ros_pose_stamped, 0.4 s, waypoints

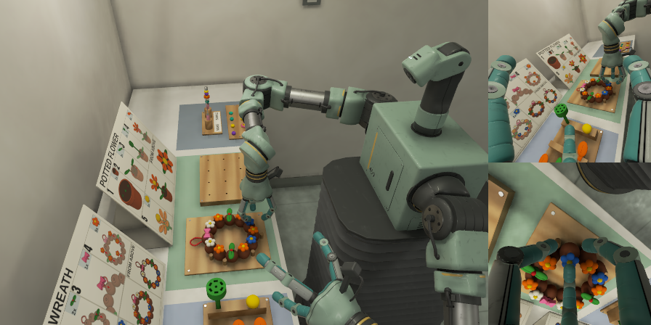R 427 -56 63, 2 1 -100, -11 99 0, 37, tips 0 -27 146, 24 14 147, -21 12 144. L 406 291 294, 52 -85 -7, -82 -52 23, 142, tips 0 82 147, 71 -41 147, -71 -41 147. Base. Camera 515 683 871, -6 -77 -63, -100 9 -1
right_pose: {position: {x: 0.4274, y: -0.0557, z: 0.0634}, orientation: {x: -0.055, y: 0.998, z: 0.003, w: 0.012}}
right_gripper: {position: 0.0366}
right_thumb: {thumb_x: 0.0000, thumb_y: -0.0267, thumb_z: 0.1465}
right_index: {index_x: 0.0238, index_y: 0.0137, index_z: 0.1469}
right_middle: {middle_x: -0.0214, middle_y: 0.0122, middle_z: 0.1438}
left_pose: {position: {x: 0.4059, y: 0.2912, z: 0.2939}, orientation: {x: 0.674, y: -0.283, z: 0.553, w: 0.400}}
left_gripper: {position: 0.1421}
left_thumb: {thumb_x: 0.0000, thumb_y: 0.0820, thumb_z: 0.1466}
left_index: {index_x: 0.0711, index_y: -0.0410, index_z: 0.1465}
left_middle: {middle_x: -0.0711, middle_y: -0.0410, middle_z: 0.1465}
base: {forward: 0.0000, left: 0.0000, turn_left: 0.000}

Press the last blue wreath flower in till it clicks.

right_pose: {position: {x: 0.4254, y: -0.0575, z: 0.0862}, orientation: {x: -0.055, y: 0.998, z: -0.003, w: 0.000}}
right_gripper: {position: 0.0402}
right_thumb: {thumb_x: 0.0000, thumb_y: -0.0268, thumb_z: 0.1473}
right_index: {index_x: 0.0231, index_y: 0.0132, index_z: 0.1468}
right_middle: {middle_x: -0.0255, middle_y: 0.0152, middle_z: 0.1480}
left_pose: {position: {x: 0.4072, y: 0.2906, z: 0.2937}, orientation: {x: 0.674, y: -0.284, z: 0.552, w: 0.400}}
